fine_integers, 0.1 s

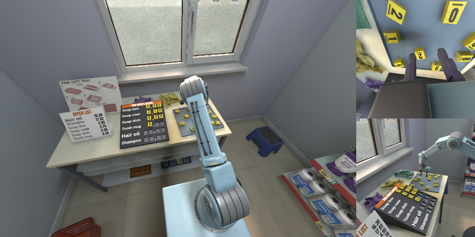R 699 -91 95, 9 -1 -100, -95 -31 -8, 41. Camera 18 168 732, 67 -14 -73, -21 -98 0
69864,-9070,9463,-25062,18143,-1170,4144

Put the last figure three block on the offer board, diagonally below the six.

70268,-14261,8860,-25674,17571,-831,4144
